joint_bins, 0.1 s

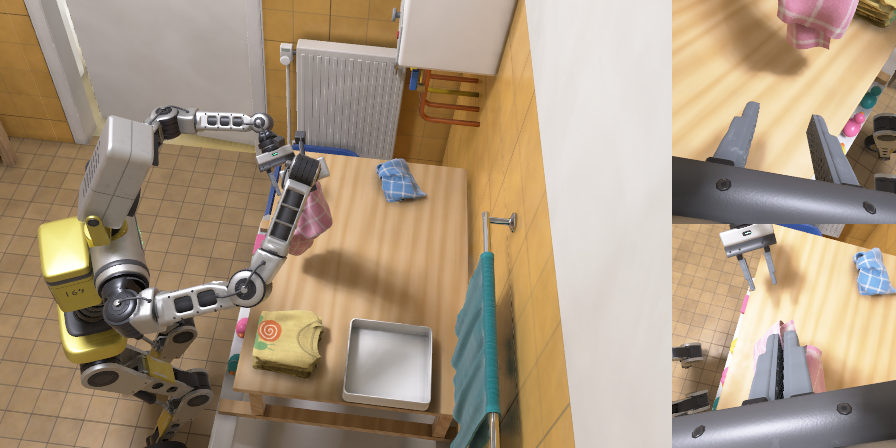R joints 105 17 -55 59 -80 96 -41, 536 -33 1224, 19 59 -79, 98 -3 21, 3. L joints 75 50 -71 78 -56 67 -72, 545 165 965, 13 -78 -61, -99 -6 -13, 44. Torso joints 360. Base. Camera 180 -1132 2484, 24 58 -78, 94 -33 4

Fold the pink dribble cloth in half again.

129 127 129 125 129 130 123 4 122 130 132 133 134 121 128 103 128 128 128 128
